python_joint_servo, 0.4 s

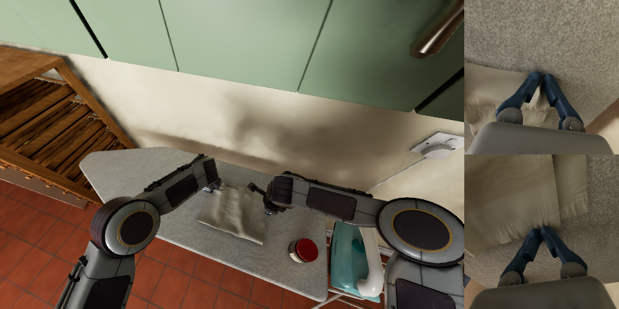R joints 116 18 49 98 55 -20 -82, 402 -138 896, 0 0 -100, 94 -35 0, 0. L joints 110 -5 37 62 46 -42 -127, 487 87 895, 0 0 -100, 94 -35 0, 2. Torso joints 710. Base. Head 0 55. Camera 232 0 1502, 57 0 -82, 0 -100 0
right.servo_j([2.031, 0.309, 0.859, 1.709, 0.957, -0.357, -1.428])
right.gripper.move(0.000)
left.servo_j([1.925, -0.085, 0.643, 1.074, 0.811, -0.733, -2.217])
left.gripper.move(0.002)
torso.move(0.710)
base.move(0.000, 0.000, 0.000)
head.move(-0.001, 0.959)

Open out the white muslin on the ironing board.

right.servo_j([2.047, 0.312, 0.867, 1.724, 0.965, -0.365, -1.420])
left.servo_j([1.949, -0.074, 0.652, 1.101, 0.818, -0.733, -2.215])
left.gripper.move(0.000)
